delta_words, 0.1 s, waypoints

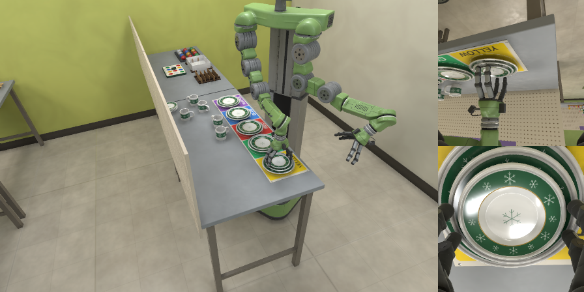R 263 1052 1210, 0 100 0, 94 0 33, 119, tips 18 -67 147, 18 67 147, -18 68 147, -18 -68 147. L 566 945 1132, -67 74 3, -5 0 -100, 126, tips 19 101 127, 18 -102 129, -18 -102 128, -18 102 129. Base. Camera 1919, -4 61 79, 100 7 0

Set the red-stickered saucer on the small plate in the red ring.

R up 35 cw 1 open 1t500500500i500500500m500499500r500500500 L right 0t500500500i500500499m500500499r500501499 B500500500
